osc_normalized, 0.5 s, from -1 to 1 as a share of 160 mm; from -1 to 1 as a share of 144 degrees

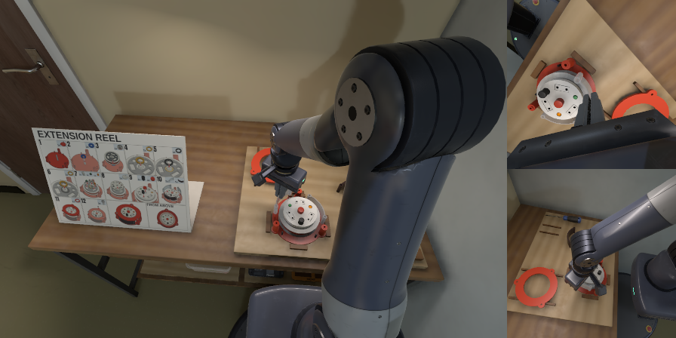R 412 109 908, 0 0 -100, 52 86 0, 2. Base. Camera 16 159 1511, 62 4 -78, 7 -100 0

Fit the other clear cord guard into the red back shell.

[0.002, 0.007, -0.120, 0.000, 0.000, 0.001, 1.00, 0.000, 0.000, 0.000]
